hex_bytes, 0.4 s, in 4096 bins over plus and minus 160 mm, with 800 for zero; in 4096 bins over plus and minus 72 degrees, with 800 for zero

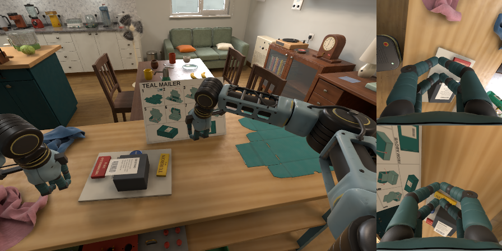R 28 429 506, -14 94 33, 34 35 -87, 0, tips 19 -5 130, 19 8 131, -19 7 130, -19 -7 130. L -369 430 292, -17 96 20, -43 -26 87, 0, tips 19 5 130, 19 -8 131, -19 -7 130, -19 7 130. Base. Head -27 38. Camera 608, 0 61 79, 100 0 0

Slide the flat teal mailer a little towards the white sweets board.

8128337E27C480D7C0FFF800800800800800800800800800800800800800800800800800800FFF800800800800800800800800800800800800800800800800800
